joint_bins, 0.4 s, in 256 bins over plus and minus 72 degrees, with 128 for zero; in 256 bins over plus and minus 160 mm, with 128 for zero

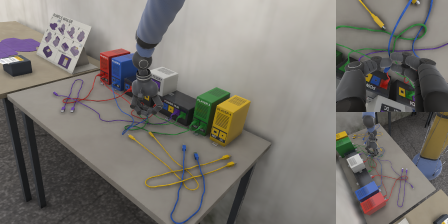R joints 63 84 -101 98 -46 -18 25, 531 -752 59, 15 -14 -98, 27 96 -10, 0, tips 0 -11 158, 15 5 160, -15 7 160. Torso joints 918. Base. Camera -518 -732 673, 86 -9 -50, -4 -99 11

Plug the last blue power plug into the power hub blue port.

127 127 128 125 129 129 128 0 128 128 128 128 128 128 128 128 128 128 128 128 128
